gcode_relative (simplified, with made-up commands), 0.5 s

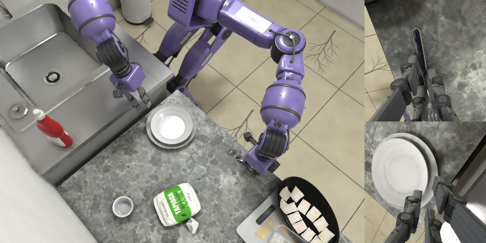R 439 350 117, -18 35 -92, 41 -82 -39, 12. L 240 766 20, 0 0 -100, 99 14 0, 8. Camera 660 854 1044, -28 -35 -90, -81 58 3

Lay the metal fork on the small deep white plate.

T2 G91 G1 X16.5 Y-24.5 Z60.3 A1.8 B-1.2 C-11.6 S0.0
